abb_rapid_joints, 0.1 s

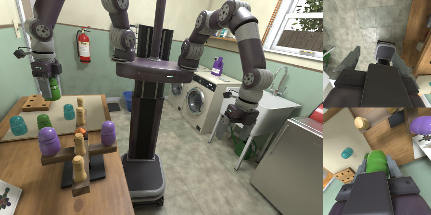R joints 47 17 32 103 -1 28 -136, 297 -446 1071, 0 -1 -100, 100 0 0, 55. L joints 8 36 32 71 0 41 -8, 515 250 1039, 0 0 -100, 0 -100 0, 94. Torso joints 864. Base. Camera 915 -133 1351, -87 21 -45, 16 98 15
T_ROB_R: MoveAbsJ [47.3,17.0,31.7,103.1,-0.7,27.8,-136.4], vmax, fine, tool0;
T_ROB_R: g_MoveTo 54.8;
T_ROB_L: MoveAbsJ [7.8,35.9,31.7,71.2,0.0,41.2,-7.8], vmax, fine, tool0;
T_ROB_L: g_MoveTo 94.0;
Set_torso [863.9];
Set_base [0.0,0.0,0.0];

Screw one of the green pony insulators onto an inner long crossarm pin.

T_ROB_R: MoveAbsJ [38.2,13.3,30.3,105.2,0.3,31.1,-147.1], vmax, fine, tool0;
T_ROB_R: g_MoveTo 44.8;
T_ROB_L: MoveAbsJ [7.9,35.9,31.8,71.2,0.0,41.1,-7.9], vmax, fine, tool0;
